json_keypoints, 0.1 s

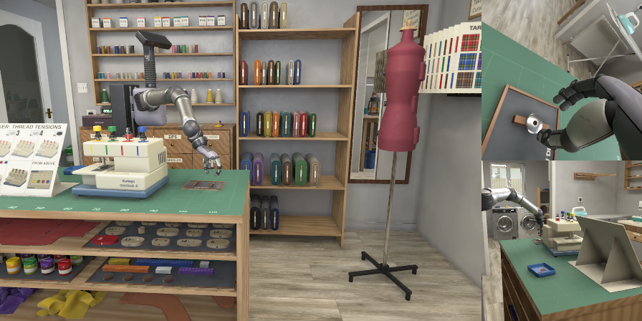R 505 -598 63, 0 0 -100, 87 -49 0, 38, tips 13 14 105, 20 65 105, 5 64 105, -8 34 55. Base. Camera 722 -1871 388, -7 98 -21, 100 8 0
{"arm": {"points": [505.0, -597.8, 183.1, 480.0, -583.8, 63.1, 530.1, -612.2, 63.2], "thumb": [12.9, 14.3, 104.6], "index": [20.3, 64.6, 105.3], "middle": [5.5, 64.4, 104.9], "ring": [-8.5, 34.0, 55.2]}, "base": [0.0, 0.0, 0.000]}

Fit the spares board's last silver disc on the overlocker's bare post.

{"arm": {"points": [504.2, -597.1, 174.9, 479.2, -583.1, 54.8, 529.5, -611.6, 54.9], "thumb": [13.0, 14.2, 104.6], "ring": [-8.5, 34.1, 54.5]}}
